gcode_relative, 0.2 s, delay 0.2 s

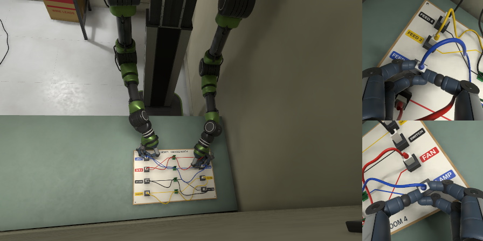R 552 -114 33, 55 -8 -83, -41 -90 -18, 0, tips 0 -8 128, 12 17 132, -12 -2 126. L 614 174 37, 56 12 -82, 40 -90 14, 0, tips 0 6 126, 12 -17 134, -12 2 126. Base. Camera 844 -161 1162, -40 20 -89, 8 98 18

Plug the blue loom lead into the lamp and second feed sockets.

T2 G91 G1 X0.0 Y-0.4 Z-0.6
